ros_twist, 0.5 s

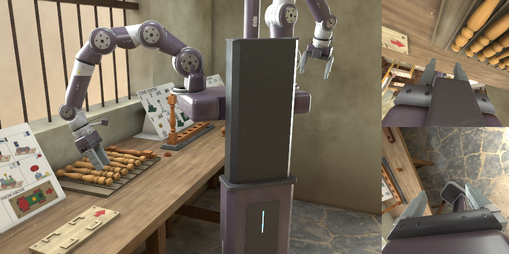R 175 -403 1213, 27 -1 -96, -71 -68 -19, 94. L 63 514 927, -19 -43 -88, 92 -40 0, 47. Base. Camera -1155 486 1378, 94 -23 -26, -25 -97 -1

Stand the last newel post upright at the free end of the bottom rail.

right_twist: {linear: {x: -0.003, y: 0.000, z: 0.000}, angular: {x: 0.00, y: 0.00, z: 0.00}}
right_gripper: {position: 0.094}
left_twist: {linear: {x: -0.002, y: 0.000, z: 0.000}, angular: {x: 0.00, y: 0.00, z: 0.00}}
left_gripper: {position: 0.047}
cmd_vel: {linear: {x: 0.090, y: -0.038}, angular: {z: -0.085}}
